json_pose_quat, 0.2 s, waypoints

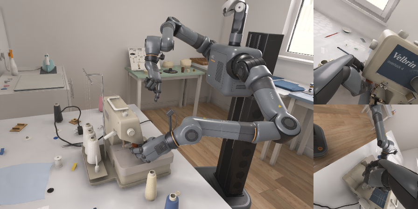R 516 144 1000, 41 -12 -91, -42 86 -30, 0, tips 35 77 95, 30 110 121, 6 40 65, -13 38 60. L 574 407 860, 53 -68 -51, -68 -70 22, 5, tips 14 -30 123, 25 -58 124, 6 -45 63, -14 -43 56. Base. Camera 605 1051 1312, -14 -91 -38, -99 12 6
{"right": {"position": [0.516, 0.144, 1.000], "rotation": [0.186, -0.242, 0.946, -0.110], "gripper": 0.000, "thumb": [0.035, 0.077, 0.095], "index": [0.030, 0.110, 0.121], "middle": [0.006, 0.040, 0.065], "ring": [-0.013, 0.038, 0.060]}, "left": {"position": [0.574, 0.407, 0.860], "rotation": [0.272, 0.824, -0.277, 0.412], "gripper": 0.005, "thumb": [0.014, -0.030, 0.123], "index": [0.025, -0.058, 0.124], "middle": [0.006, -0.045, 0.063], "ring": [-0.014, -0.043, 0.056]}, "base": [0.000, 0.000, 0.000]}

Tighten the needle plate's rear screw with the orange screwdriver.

{"right": {"thumb": [0.035, 0.077, 0.094], "index": [0.029, 0.110, 0.120]}, "left": {"position": [0.574, 0.408, 0.859], "rotation": [0.273, 0.824, -0.278, 0.411], "gripper": 0.000, "thumb": [0.021, -0.053, 0.115], "index": [0.023, -0.037, 0.115], "ring": [-0.013, -0.043, 0.056]}}
